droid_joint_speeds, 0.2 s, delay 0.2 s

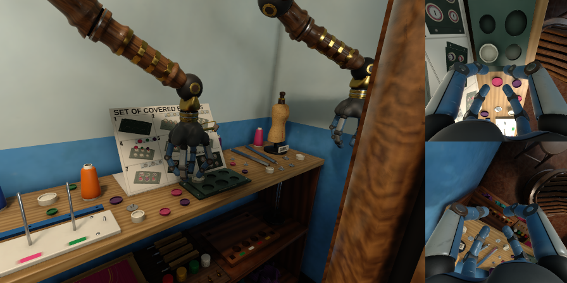R joints -3 78 123 109 -66 -64 155, 402 -598 151, 0 0 -100, 0 100 0, 52, tips 0 -36 179, 36 0 179, 0 36 179, -36 0 179. L joints 22 71 -125 95 -116 59 -40, 551 20 68, 1 -1 -100, -59 -81 0, 52, tips 0 36 179, 36 0 179, 0 -36 179, -36 0 179. Torso joints 617. Base. Camera -100 281 392, 84 -45 -29, -46 -89 4

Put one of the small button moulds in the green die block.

[0.00, 0.00, 0.00, 0.00, 0.00, 0.00, 0.00, 0.73, 0.000, 0.000, 0.000, 0.000, 0.000, 0.000, 0.000, 0.000, 0.000, 0.000, 0.000, 0.000, 0.46, 0.13, -0.26, 0.46, -0.25, -0.06, 0.09, 0.73, 0.000, 0.000, 0.000, 0.000, 0.000, 0.000, 0.000, 0.000, 0.000, 0.000, 0.000, 0.000, 0.002, 0.000, 0.000, 0.00]
